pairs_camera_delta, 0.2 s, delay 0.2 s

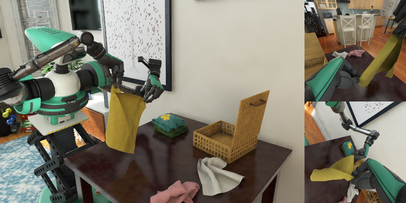R -150 -69 991, 30 95 5, 50 -20 84, 0, tips 14 41 125, 25 50 126, 6 49 126, -10 43 56, -22 42 51. L -29 -7 1163, -45 89 -4, -56 -24 79, 0, tips 14 -41 125, 24 -49 125, 4 -45 124, -10 -43 56, -22 -42 51. Camera 1352, -3 -95 -32

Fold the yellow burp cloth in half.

R: position x=+1 y=+6 z=-6 rotation rx=+3.3 ry=+8.6 rz=+4.1 thumb thumb_x=+2 thumb_y=+21 thumb_z=-8 index index_x=-4 index_y=-9 index_z=-4 middle middle_x=-1 middle_y=-10 middle_z=-6 ring ring_x=+0 ring_y=+0 ring_z=+0 little little_x=+0 little_y=+0 little_z=+0 | L: position x=+5 y=-8 z=-6 rotation rx=+1.8 ry=-0.2 rz=-2.5 thumb thumb_x=+2 thumb_y=-20 thumb_z=-8 index index_x=-3 index_y=+10 index_z=-4 middle middle_x=+1 middle_y=+6 middle_z=-4 ring ring_x=+0 ring_y=+0 ring_z=+0 little little_x=+1 little_y=+1 little_z=+1
